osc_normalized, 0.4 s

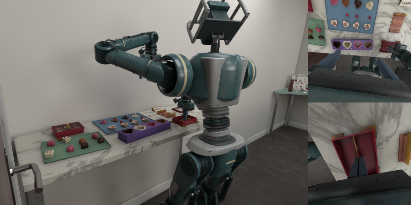R 335 -117 905, 0 0 -100, 99 14 0, 2. L 341 155 1201, 0 0 -100, 0 -100 0, 110. Base. Camera -606 690 1331, 83 -50 -25, -51 -86 3

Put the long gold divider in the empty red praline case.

[-0.001, 0.000, -0.004, 0.000, 0.000, 0.000, 0.77, 0.000, 0.000, 0.000, 0.000, 0.000, 0.000, -1.00, 0.000, 0.000, 0.000]
